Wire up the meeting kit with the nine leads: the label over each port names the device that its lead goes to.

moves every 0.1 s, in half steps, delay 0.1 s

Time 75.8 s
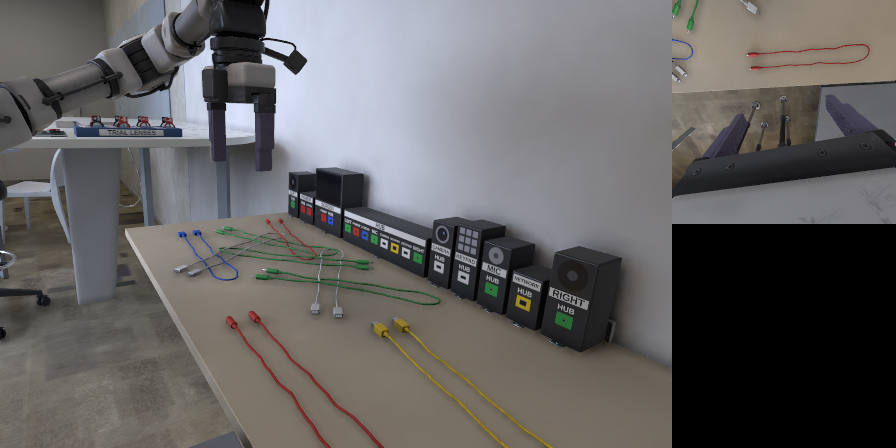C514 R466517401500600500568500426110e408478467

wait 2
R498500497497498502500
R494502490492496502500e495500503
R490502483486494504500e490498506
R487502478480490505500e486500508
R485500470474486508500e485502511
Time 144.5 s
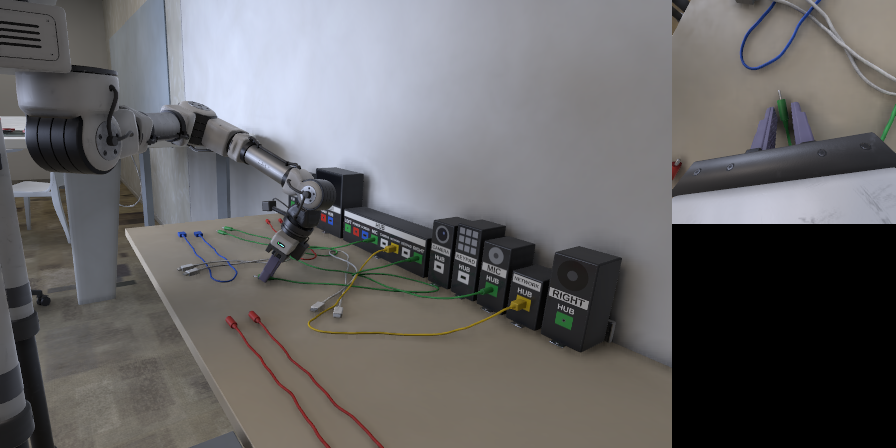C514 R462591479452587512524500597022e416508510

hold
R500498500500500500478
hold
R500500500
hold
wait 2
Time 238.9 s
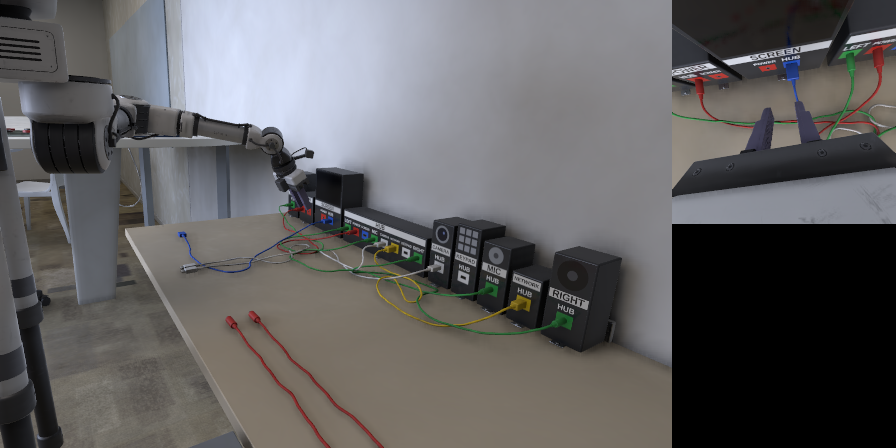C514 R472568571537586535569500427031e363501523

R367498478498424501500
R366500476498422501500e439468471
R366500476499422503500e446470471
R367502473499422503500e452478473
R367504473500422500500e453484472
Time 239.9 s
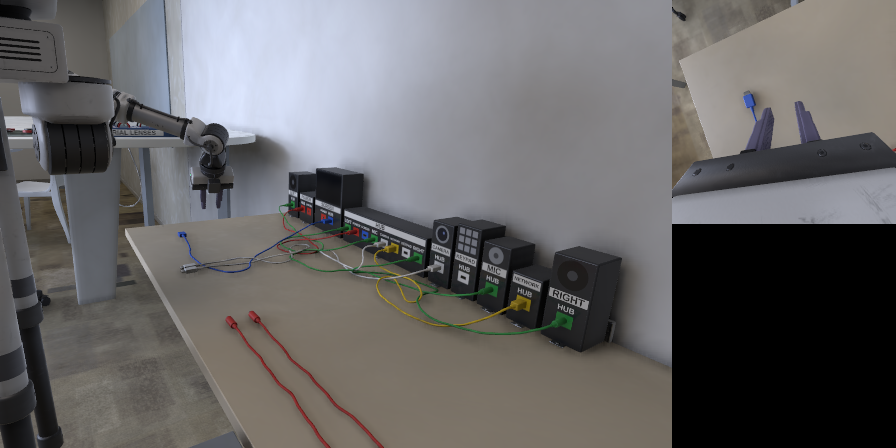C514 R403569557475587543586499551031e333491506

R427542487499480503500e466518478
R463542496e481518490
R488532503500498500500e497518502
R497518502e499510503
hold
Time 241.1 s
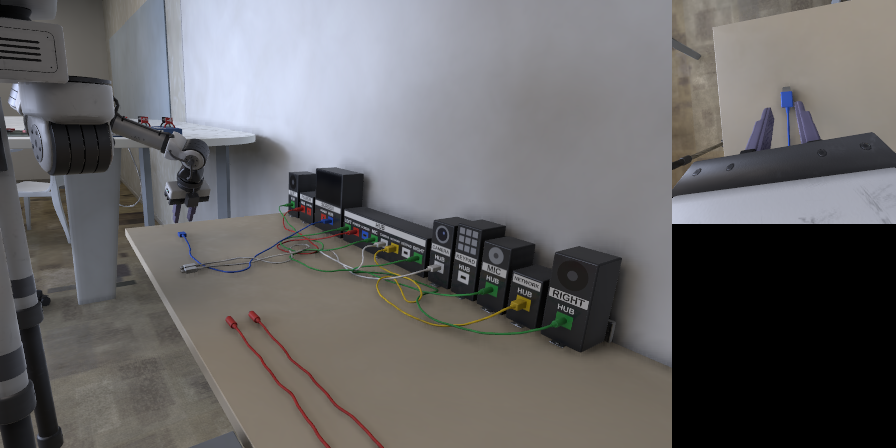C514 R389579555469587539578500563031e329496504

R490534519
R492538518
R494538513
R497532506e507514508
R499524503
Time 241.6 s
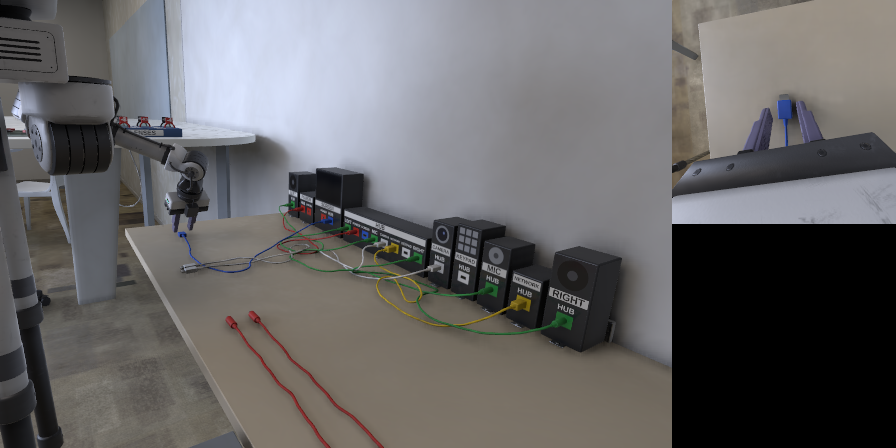C514 R387589559469587539578500563035e329502506

R498516501
hold
R498502501
hold
R500500500
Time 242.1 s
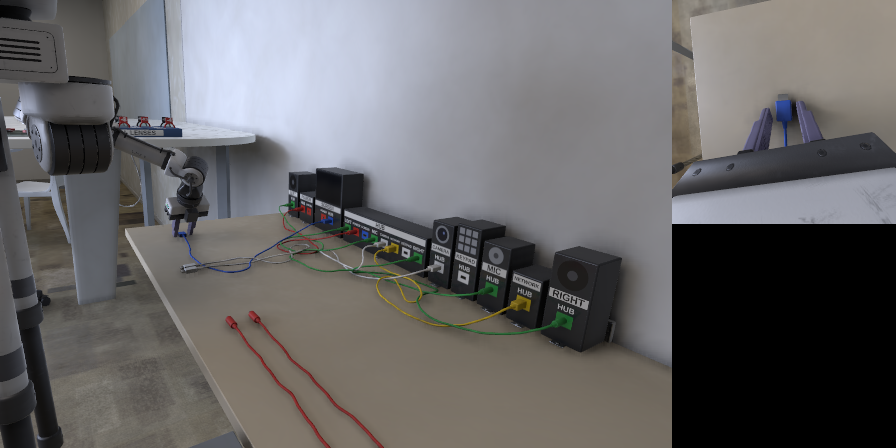C514 R387591559469587539578500563035e329503506

R500500500500500500465
hold
R500500500
hold
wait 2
R500496500
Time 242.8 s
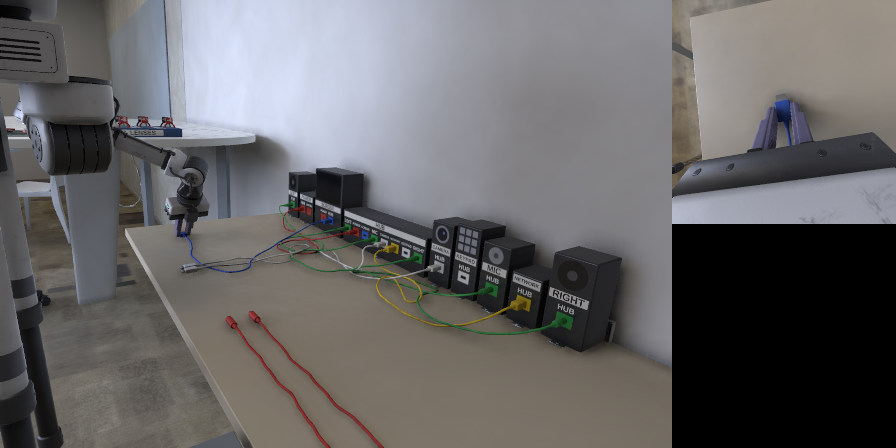C514 R387591559469587539578500563020e329503506

R500470500
R502442499
R514416496500502500500e500448488
R530408492500506500500e512442493
R564422483498520501500e525454507
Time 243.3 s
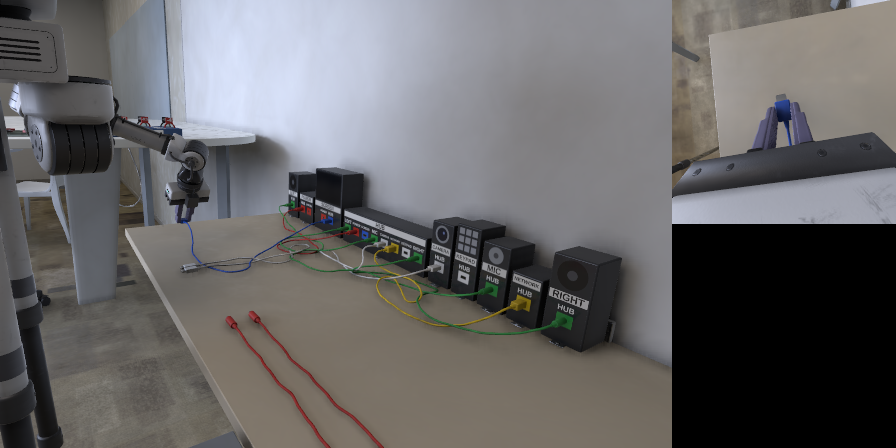C514 R390575558470587540579499561020e329493504

R600444477498536501500e538474522
R625466472500550500500e549484532
R633482469502560499500e551490533
R636492467502566499500e554498533
R637498465500568500500e555506535
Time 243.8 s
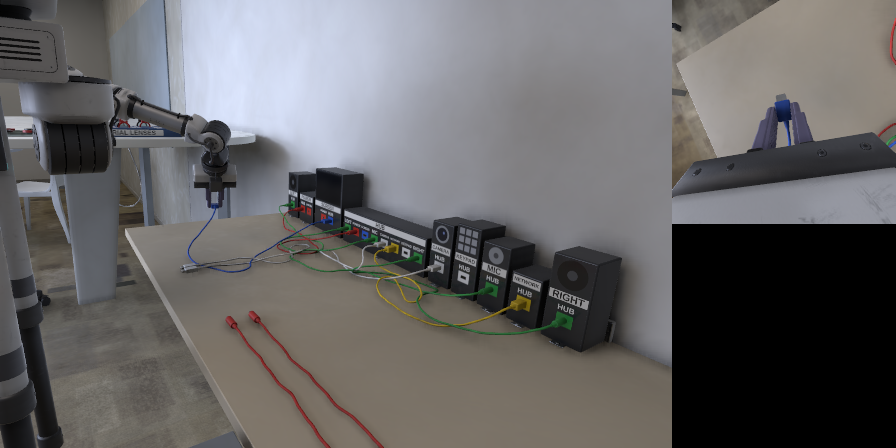C514 R421566551490586550598500520020e342489511

R638502464500568500500e558510536
R638504464500568500500e564512535
R636506463499566498500e565514532
R636508463501566497500e568518530
R637508462501566497500e572520528
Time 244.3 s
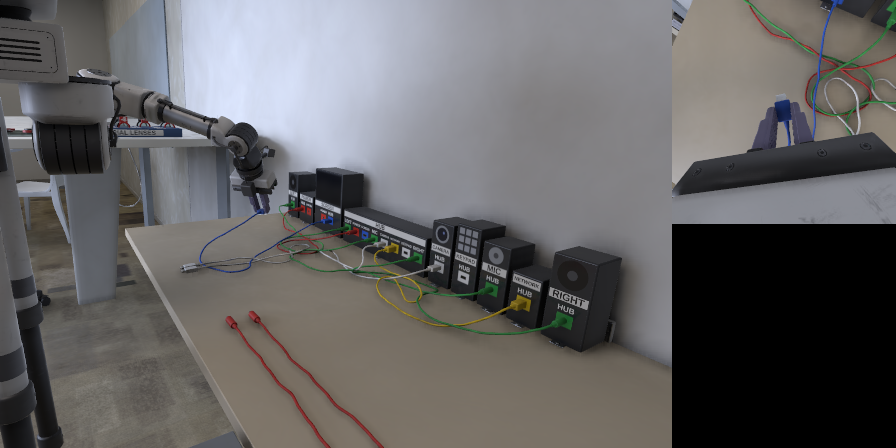C514 R458567541520586547591500460020e360492520

R637510462499566498500e575524526
R637512465499564498500e580526523
R634516468501560497500e587528519
R633522474502544499500e599528515
R627528484502524499500e607536510
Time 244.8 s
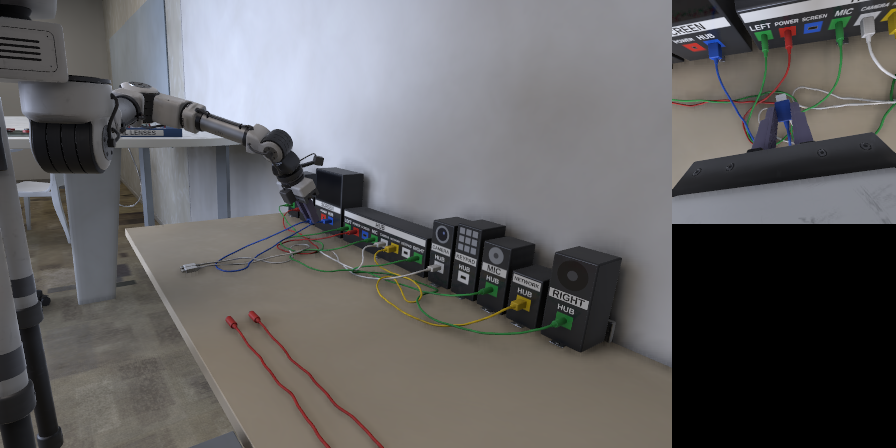C514 R494571532542586530558501418020e383498526

R610540503500510500500e603538503
R585548520
R555540523
R530528520
R511514512
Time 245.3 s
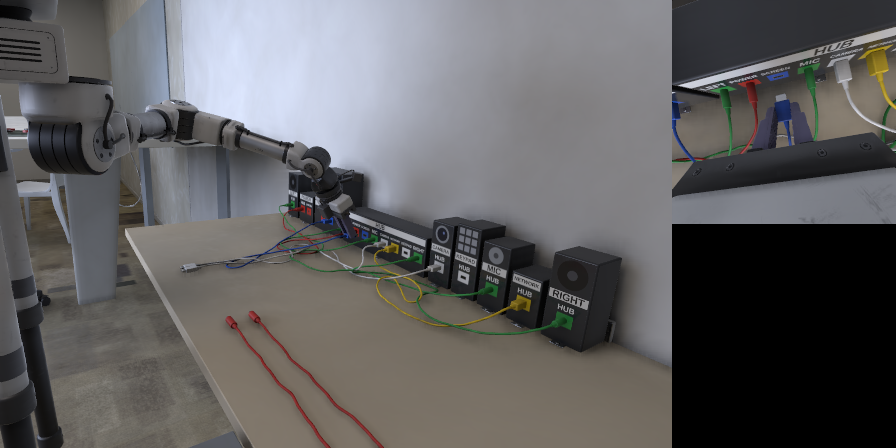C514 R514580535543586528554501416020e402508526

hold
hold
hold
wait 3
R503500501
R508498502
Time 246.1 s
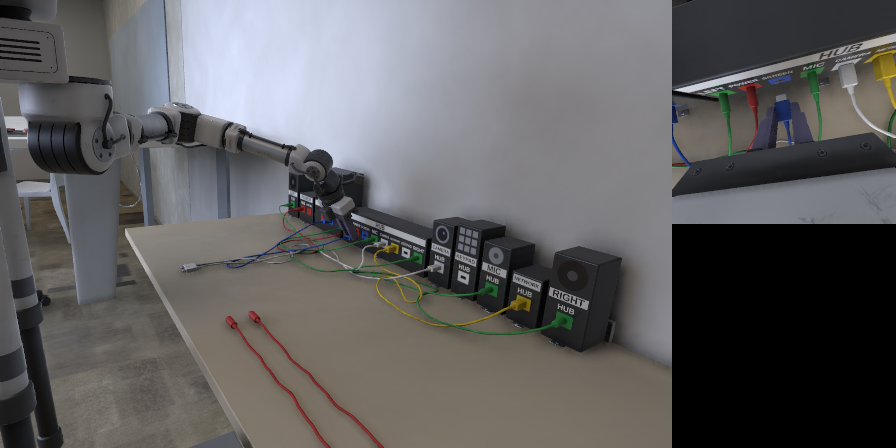C514 R514581536543586528554501416020e402508526

R511498503
R511498503
R510500506
R510500506
R510500506
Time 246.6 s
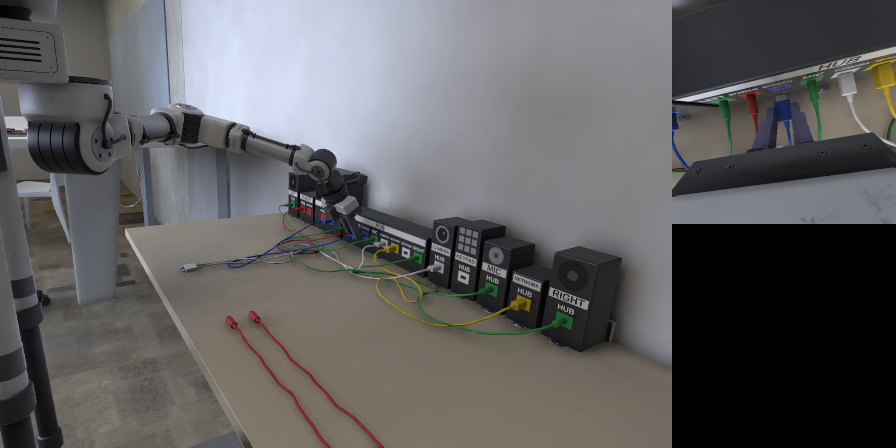C514 R517581537543586528554501416020e405509525

R510500506
R510500506
R508500507e512496497
R509498508
R512498509
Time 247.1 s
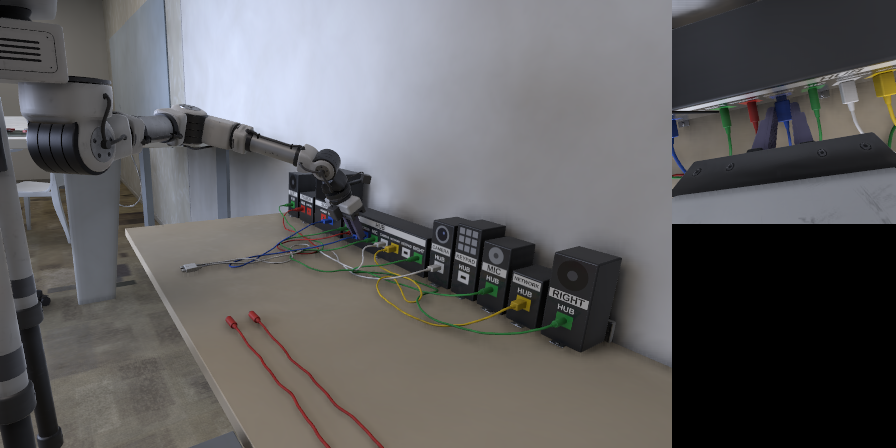C514 R519581538542586528554501416020e407509525

R515498510
R516498512
R520498514
R521500516
R500502500500500500500
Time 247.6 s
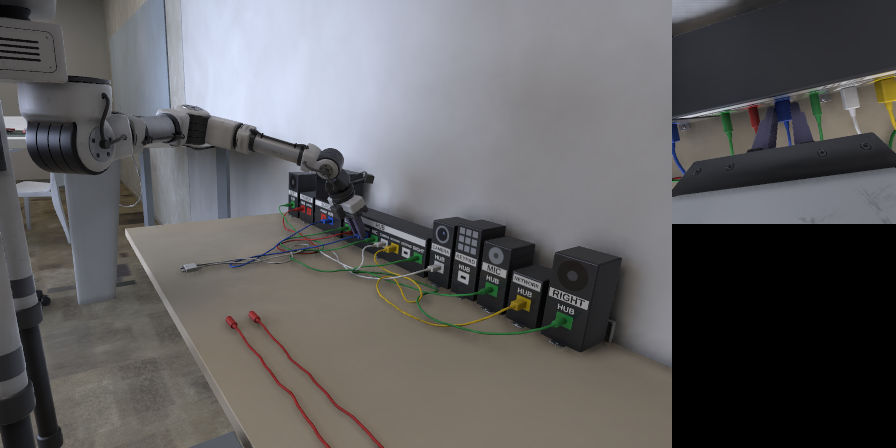C514 R521581539541587527554501416020e409509524

R501500502502498496500
hold
hold
R503500501500500500500
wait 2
R501498502501500497500
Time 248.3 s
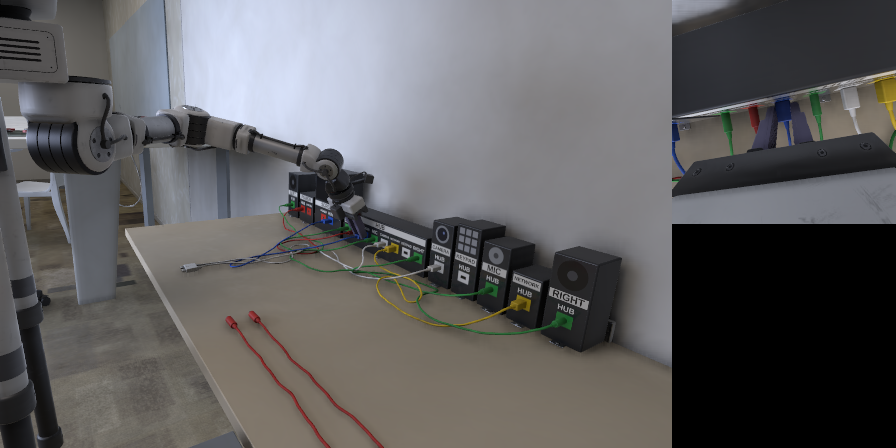C514 R521581539542587528555501416020e408510525

R497498499
R497498499501500497500
hold
hold
R500500500
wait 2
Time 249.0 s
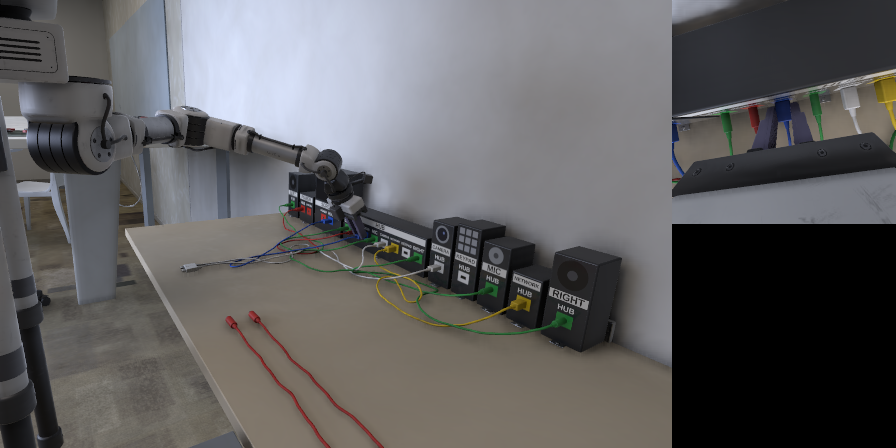C514 R521581539543586528554500416020e408510525

hold
R500500500500500500510
R500500500500500500508
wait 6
R497496499
R487478494
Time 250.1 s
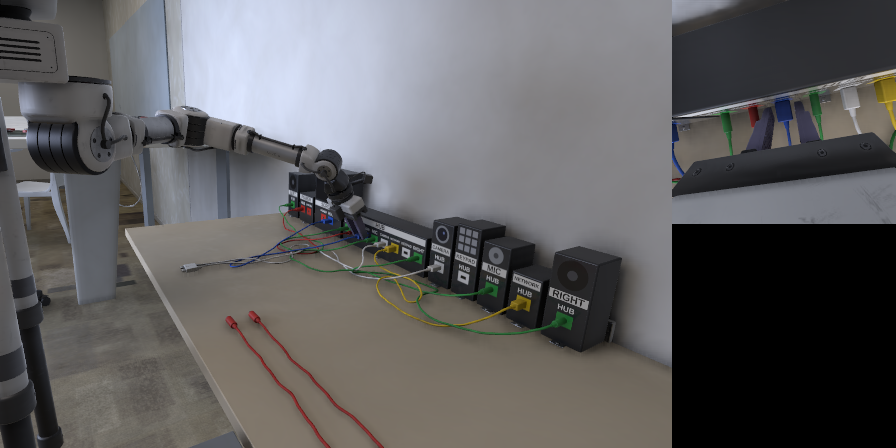C514 R521581539543586528554500416028e407510525

R472456484
R446446471500504500500e446456506
R424450461500512500500
R418466458500536500500
R421482456498560501500
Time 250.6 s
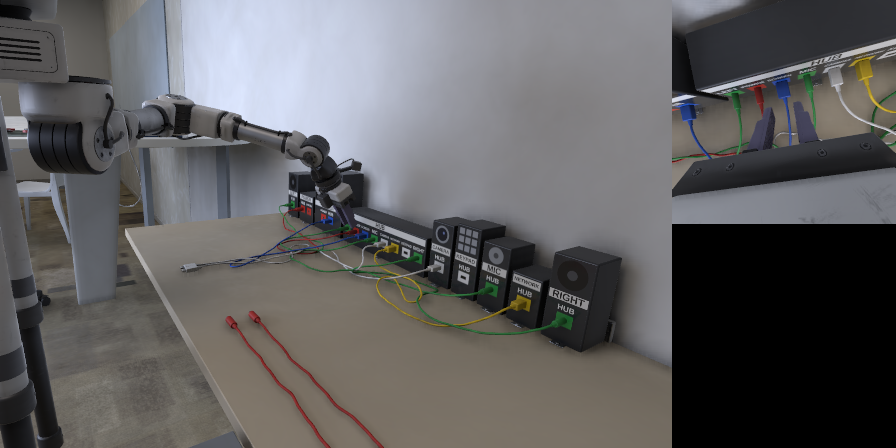C514 R508570532545586526549501413028e391502526

R429492458498572501500e402506499
R437494460498576501500e419514496
R441496462498576501500e431532496
R439498463497576499500e440546496
R437498463497576499500e450544494
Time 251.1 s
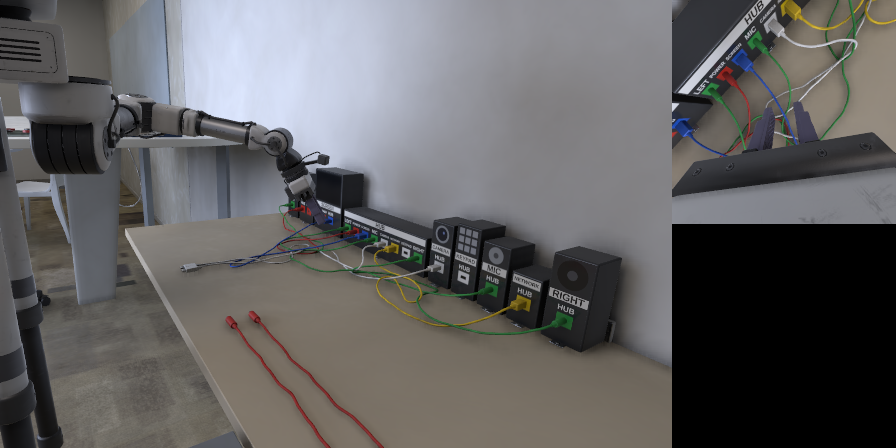C514 R490567522550586494486501401028e370507526

R437498463500576500500
R435498464500576500500
R434498466498576501500e482532497
R433500467498574501500e492520498
R433500467500574500500e495516499
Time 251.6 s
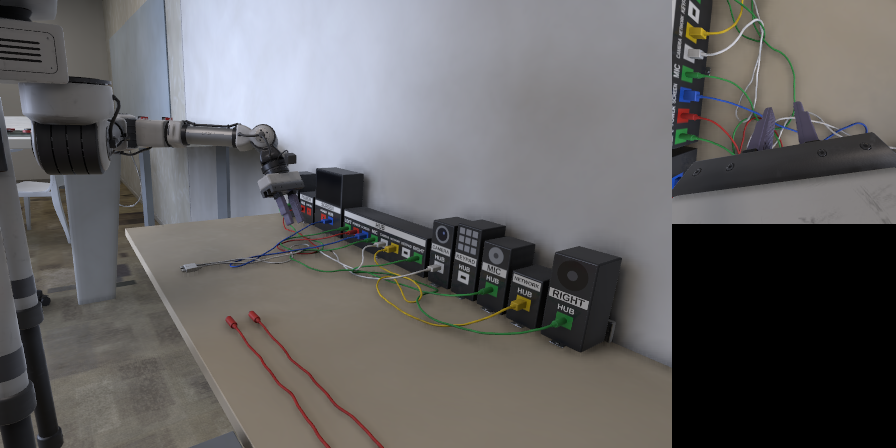C514 R473567512535586463427501432028e363516524

R431502468500576500500e500512500
R430502471500576500500e503508501
R431500473501576502500e508502502
R429500474501574502500e505500501
R429502474499574503500e508498502
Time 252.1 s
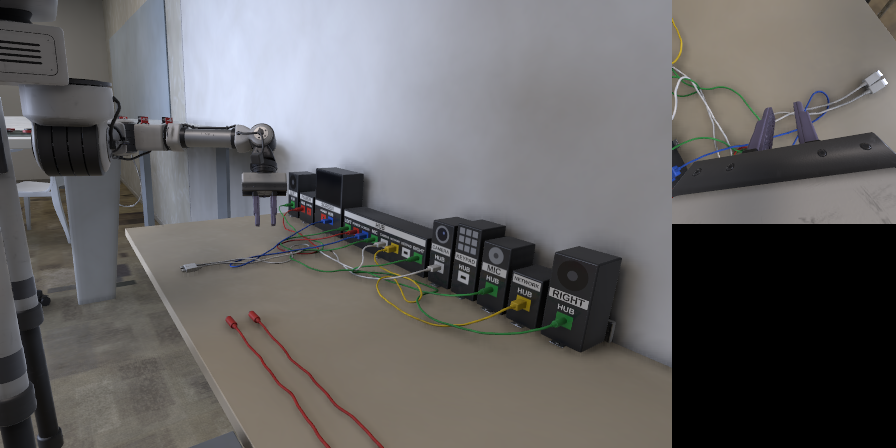C514 R455567504504586450400501493028e363518524

R430504476498574501500e505498501
R431504477500576500500e506478503
R431504480500576500500e503442501
R427506478500574500500e498422497
R423510475500570500500e495420491
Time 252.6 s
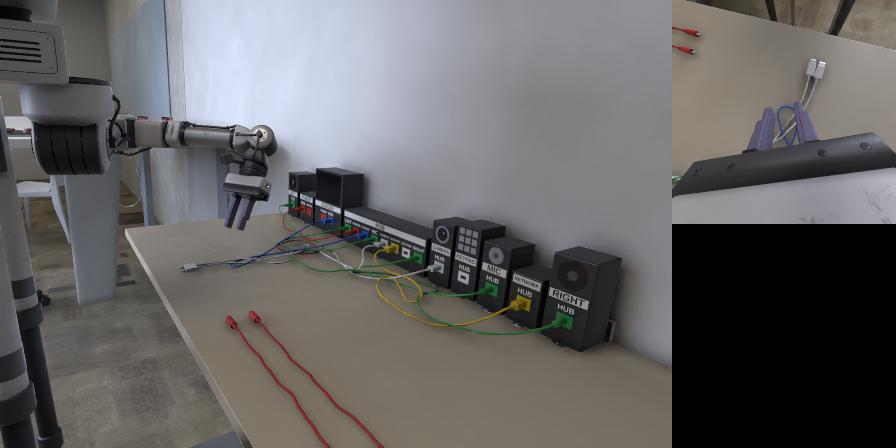C514 R437568498471586459418500558028e363508524

R425524474500554500500e480452489
R432534475500532500500e468488489
R455540482500514500500
R482536492
R496522498
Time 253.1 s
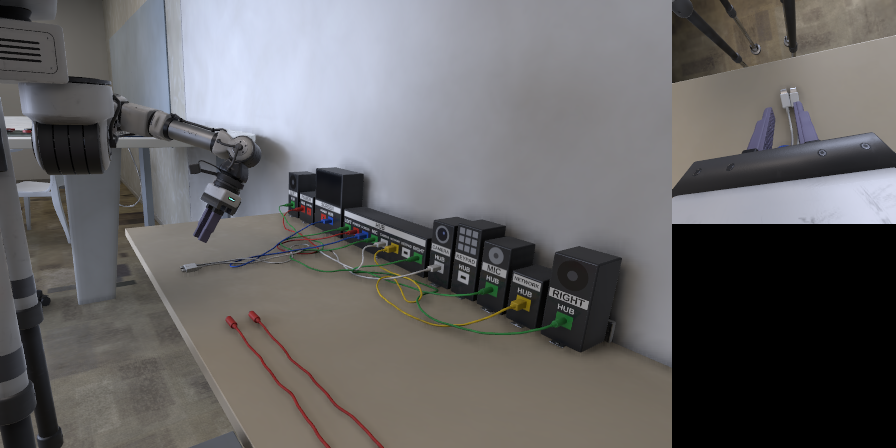C514 R421576492459587471443500582028e358505522

R500508500
hold
hold
hold
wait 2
R490506490
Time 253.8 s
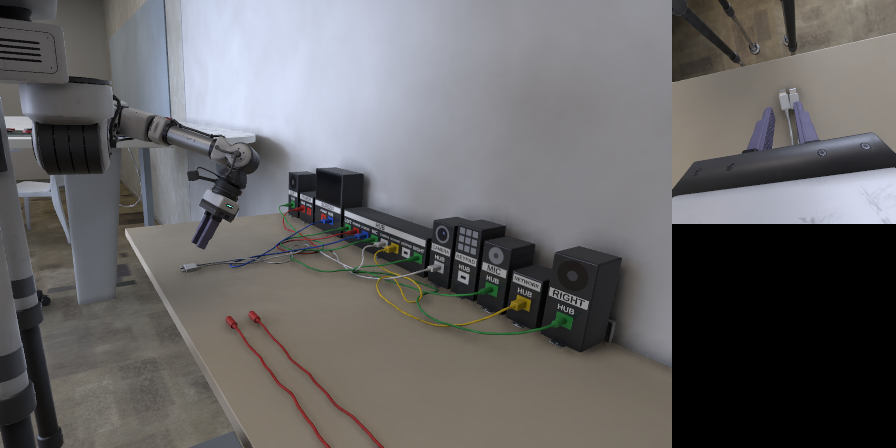C514 R420578492459587471443500582028e358505522

R477514481
R463522473500498500500
R457528470502496499500e464506486
R461536469
R470540476
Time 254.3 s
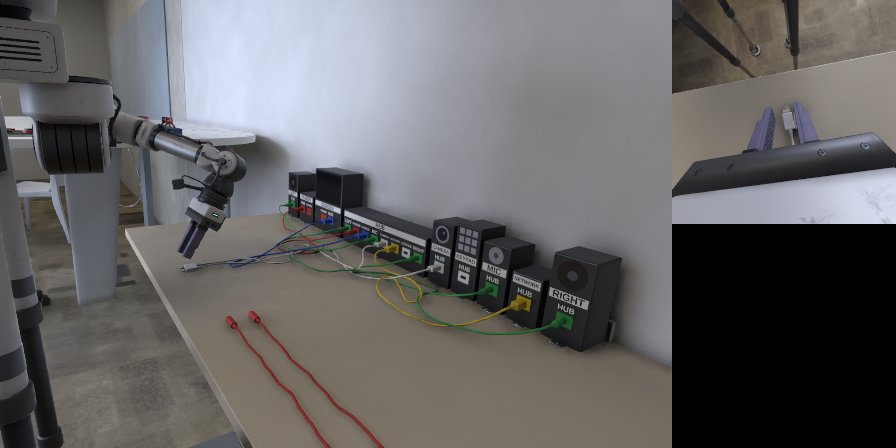C514 R412584485460587471441500581028e351508520

R483538487
R494532497
R505520504
R512508509
R520502514
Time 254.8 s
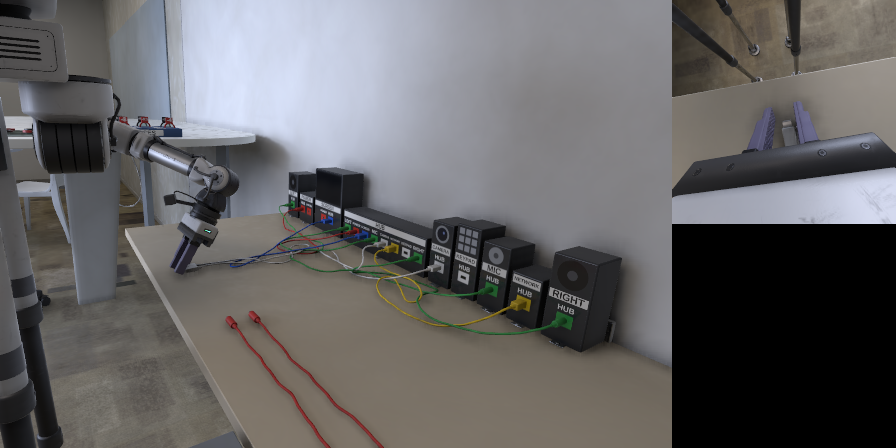C514 R411591484460587471441500581028e351512520

R526500517
R528500521
R528500521e524500509
R523500516e518498508
R516500512e515498505
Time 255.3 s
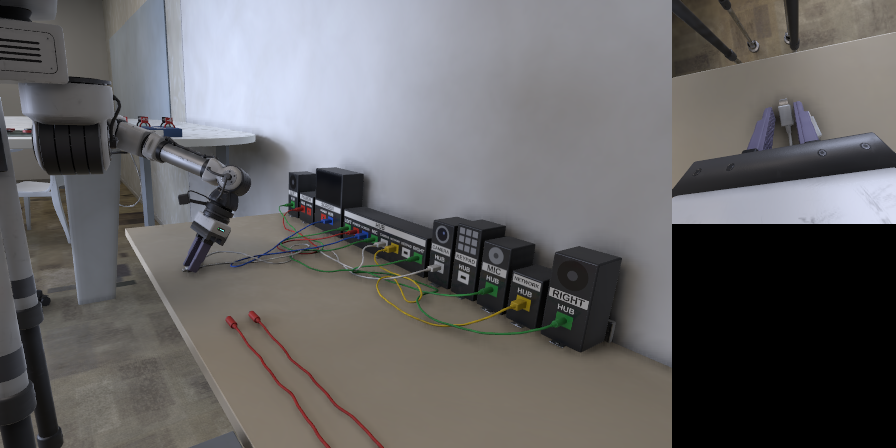C514 R417591489460587471441500581028e357513522

R505500504
R496502498
hold
hold
hold
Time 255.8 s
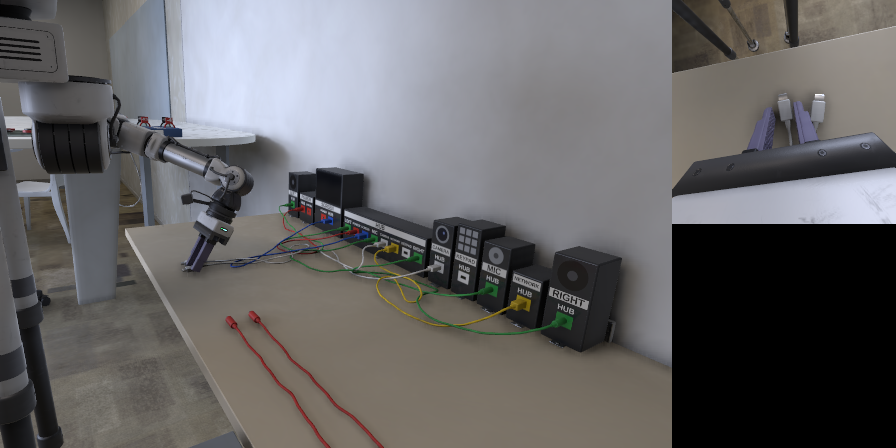C514 R418591489460587471441500581028e357513522

hold
hold
hold
hold
R500500500500500500472
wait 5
R500484500
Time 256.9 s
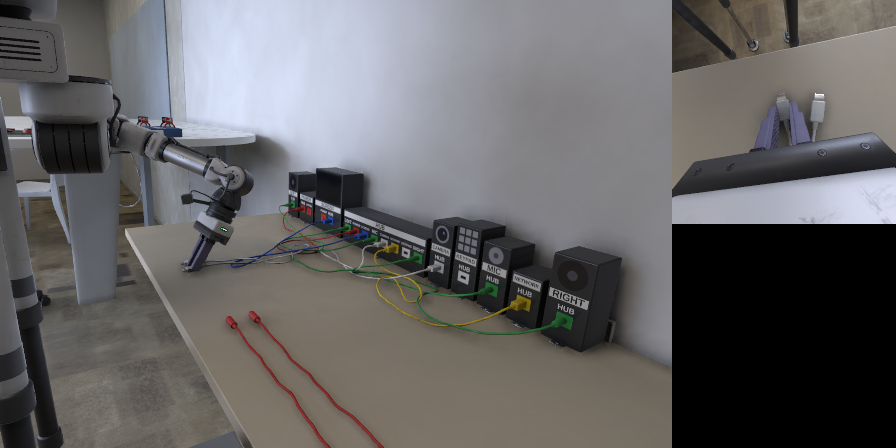C514 R418591489460587471441500581016e357513522

R500458500
R505432497
R516416495e506452499
R540416486498490501500e528456505
R575432473498474501500e554468513
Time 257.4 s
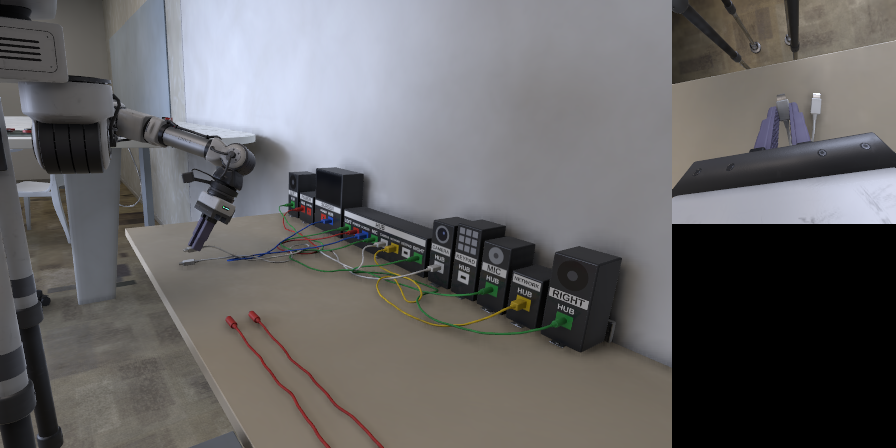C514 R422574488461587470439500580016e358504522

R596454465498454501500
R602472464498438501500
R597486464498430501500e537500508
R594492466498428501500e531498505
R595496468500426500500e525496504
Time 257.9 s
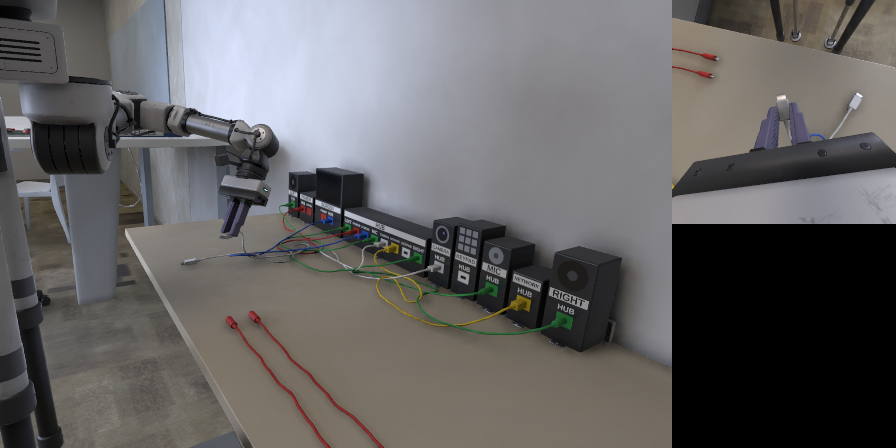C514 R447566479480586453407499538016e371502525

R596498470499426498500e524494502
R594500471499426498500e522490501
R593500474499426498500e525484499
R594502475499426498500e531476498
R594504475499426498500e539464496
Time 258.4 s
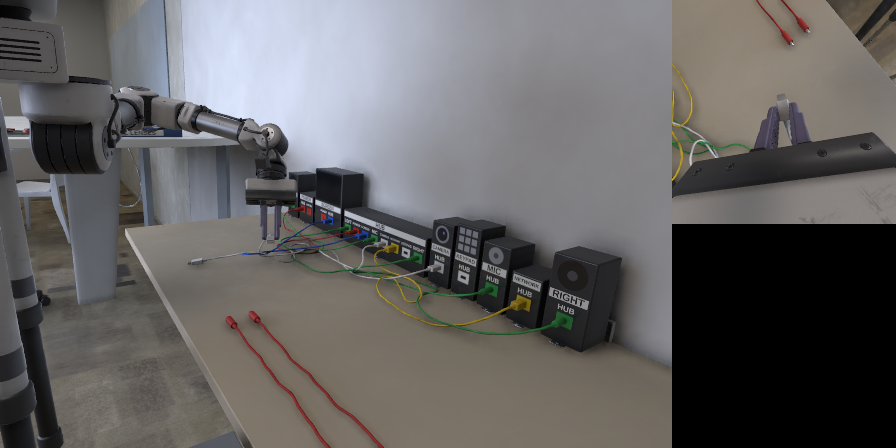C514 R472566472514586450404500472016e379498526

R594504475499426498500e552450491
R594504478499426498500e559444486
R591506482501428497500e572446481
R585506483502432499500e581428469
R579504484501436497500e590414455
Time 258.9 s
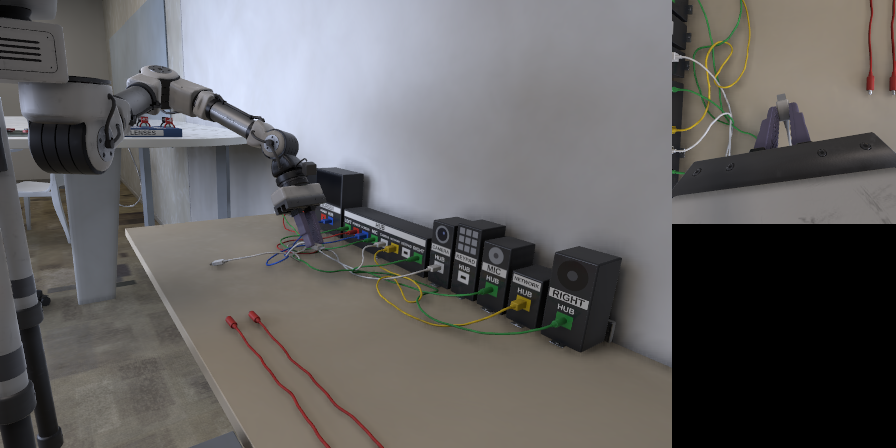C514 R496567466542585468440499420016e396483521

R573504486501440497500e585448463
R571504487501442497500e578504483
R575506486501438497500e581556500
R584504486501430497500e592590502
R587504487501426497500e605584485
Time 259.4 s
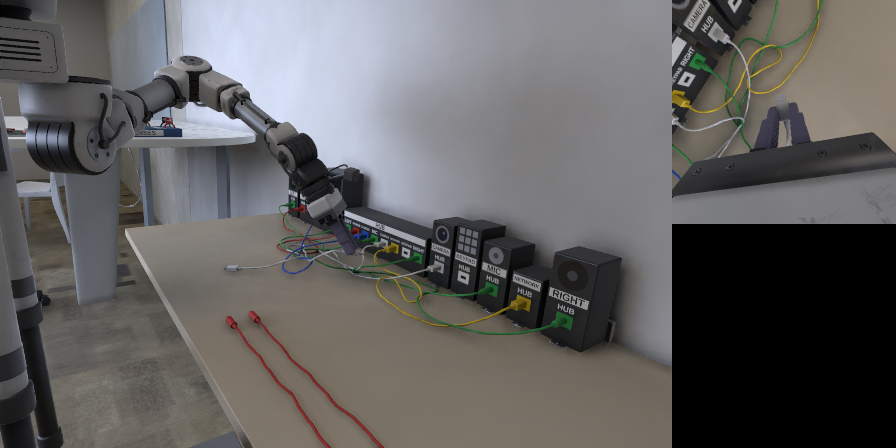C514 R516568462554584496492500400016e418487517

R587506487501426497500e617550455
R591508486503428498500e625528432
R601510483503432498500e626526415
R610518482502448499500e613530411
R617526483502472499500
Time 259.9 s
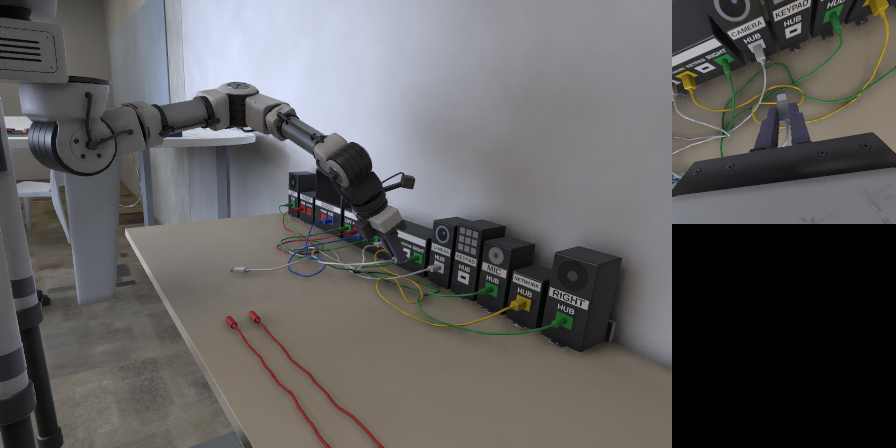C514 R542571458547584528550500413016e449497500

R608534495502488499500
R590544512
R565542520e525538472
R540532521e515522482
R519518512
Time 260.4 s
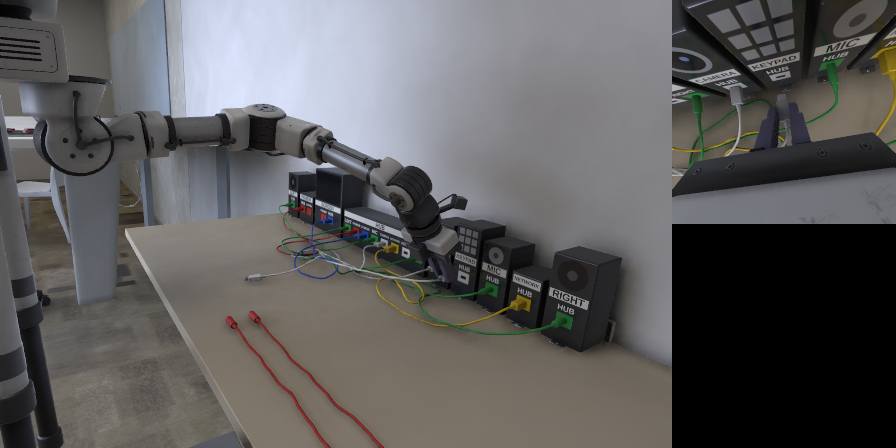C514 R562580460546583531555501416016e461508488

R507508505
hold
hold
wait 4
R505500501497500499500
R510498501
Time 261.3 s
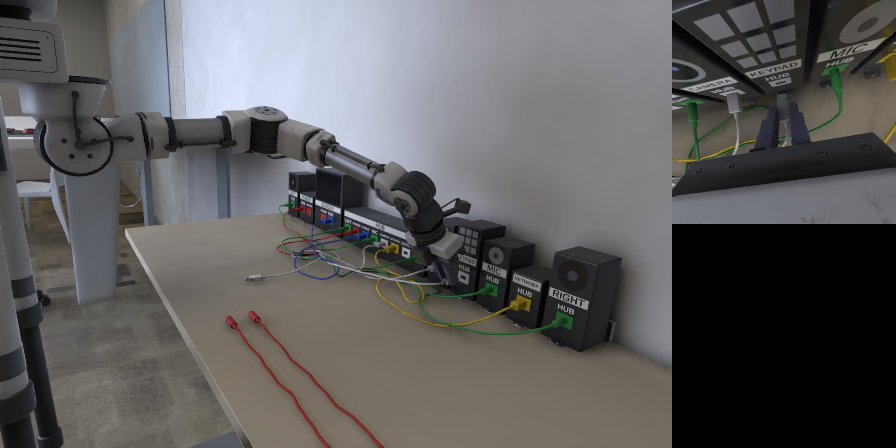C514 R563581461546583530554500416016e461509487

R511498503
R511500503
R510500506
R510500506
R510500506
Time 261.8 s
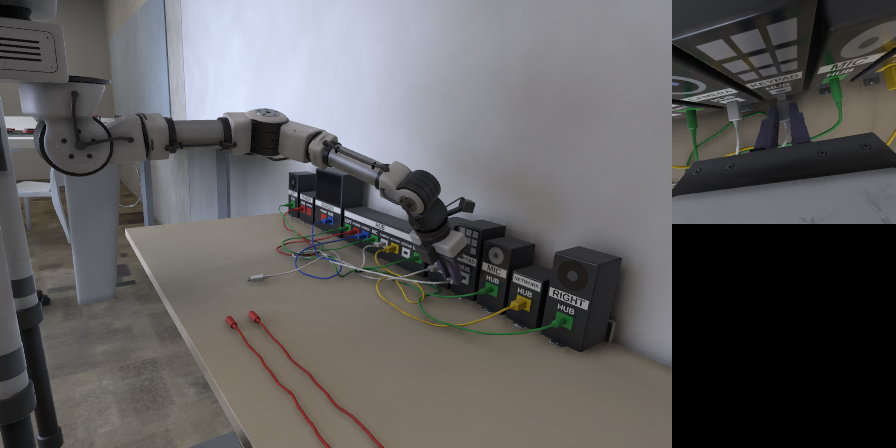C514 R566581462546583530555500416016e462510486

R510500506
R510500506
R511500507
R514500508
R515500510
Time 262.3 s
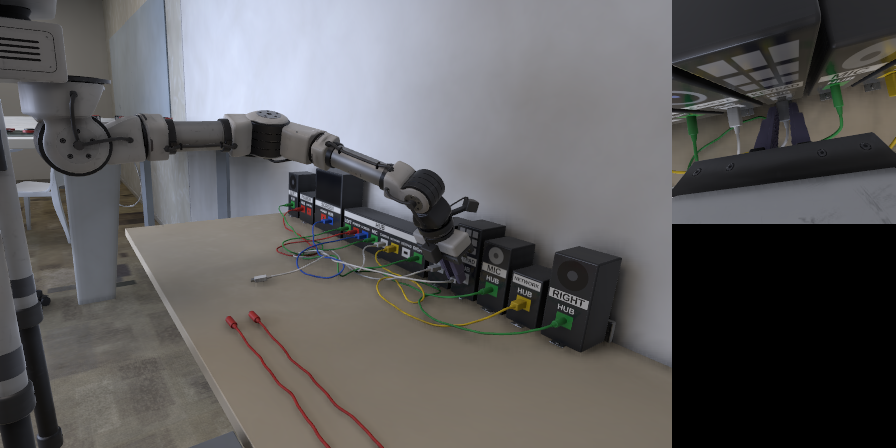C514 R568581463545584529555500416016e463511485

R518500511
R519500512
R519500512
R522500515
R503502501501500497500
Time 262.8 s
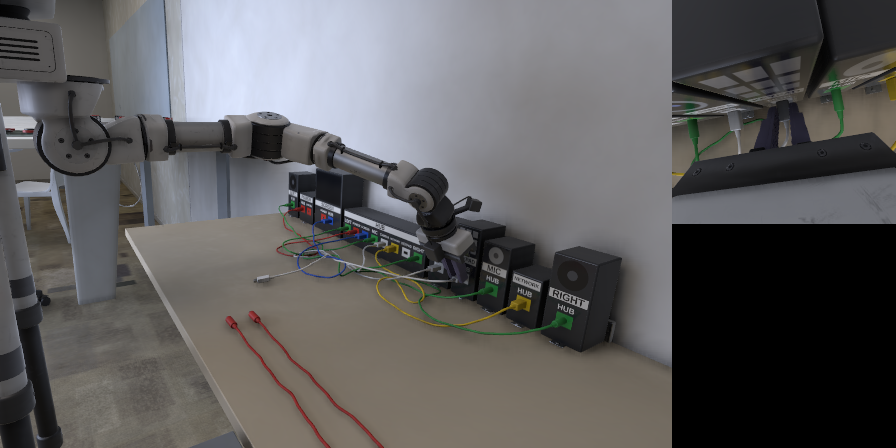C514 R569581464544585529554500416016e464512484

hold
hold
hold
hold
hold
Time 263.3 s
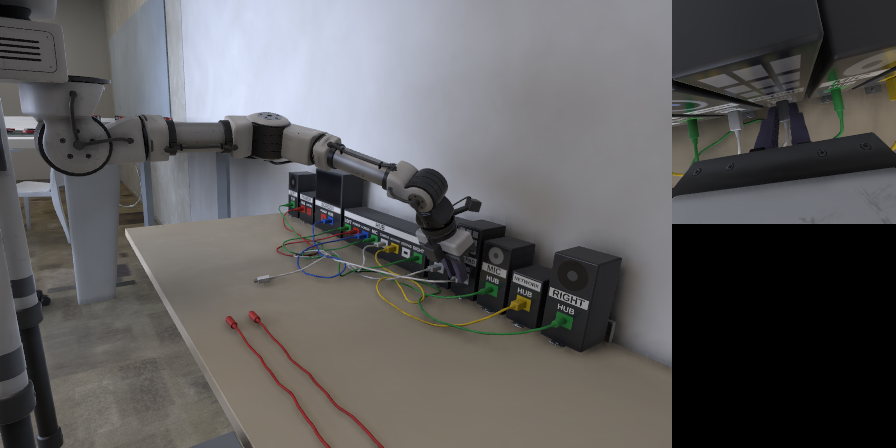C514 R569581464545584529554500416016e463512485

R500500500502500496500
hold
R497500499
hold
hold
R499500498498500501511
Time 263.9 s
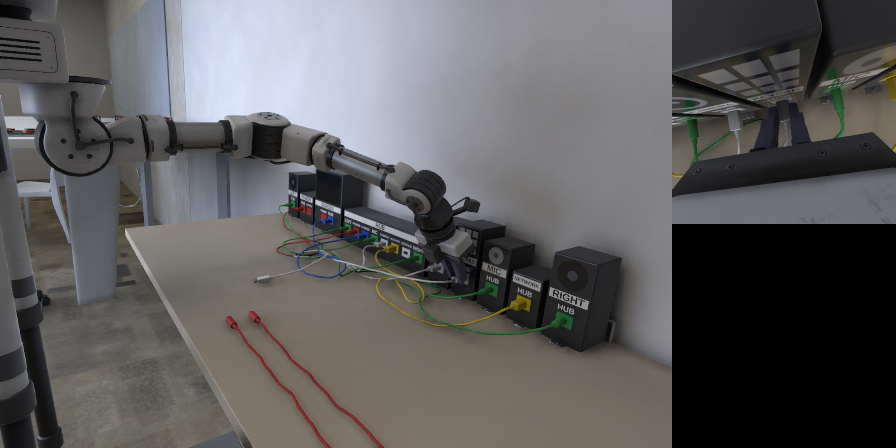C514 R569581464547583530554500416016e463512485

hold
R497500499500500500500
hold
R497496499
R490476494
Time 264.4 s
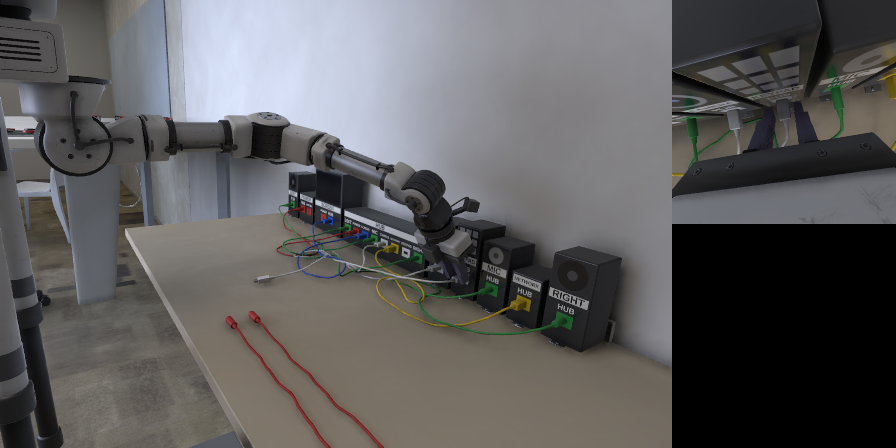C514 R568581463546583530554500416027e463511486

R473454490500502500500
R448446493500506500500e467450540
R425452497500516500500
R418468501498544501500
R421484504499572503500e407480591
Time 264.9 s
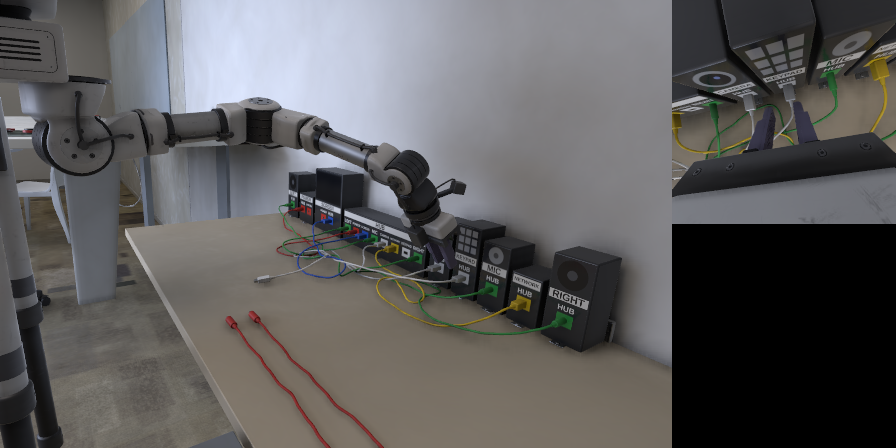C514 R556570462549583526546500411027e452502498

R430492503499584503500e405490583
R435494499499588503500e409504571
R437498499499588503500e418518559
R436500500499588503500e427534549
R436498500498588501500e435544540
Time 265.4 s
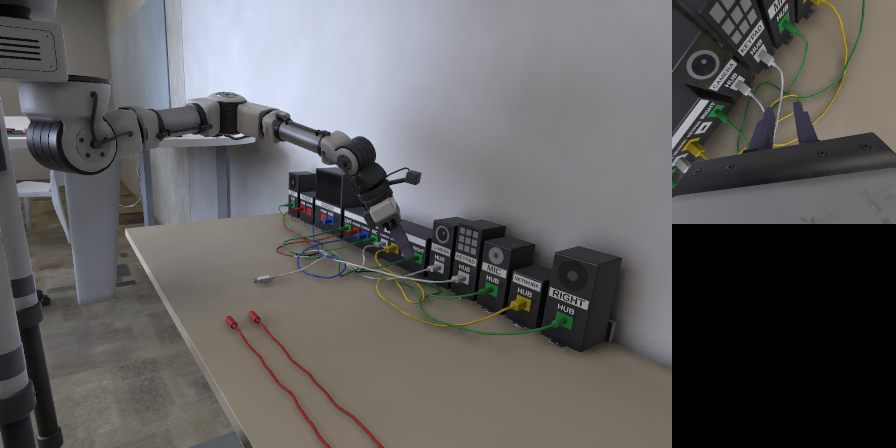C514 R538568462552584486473501404027e429504516

R434498501498588501500e448552530
R433500504499588503500
R431500505499588503500
R429502509498588501500e493542504
R427502510500588500500e502526499
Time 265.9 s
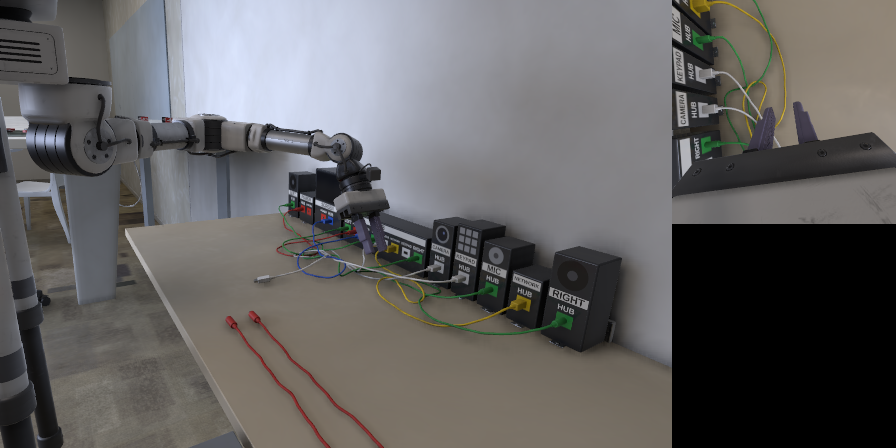C514 R520568463525585454413500452027e420517521

R428500512501588502500e507516496
R427500514501588502500e518512492
R428504516501588502500e518506492
R429504518503588501500e518500492
R428504519503588501500e518496492
